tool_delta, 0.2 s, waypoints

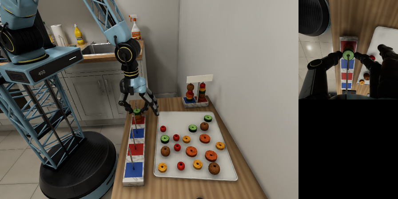R -93 446 584, -1 100 0, 100 1 0, 34, tips 0 -30 176, 30 95 176, 0 28 178, -30 95 176. Camera 546, -4 56 83, 100 7 0

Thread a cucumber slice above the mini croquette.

R500500498500500500501t500499500i500500500m500500500r500500500
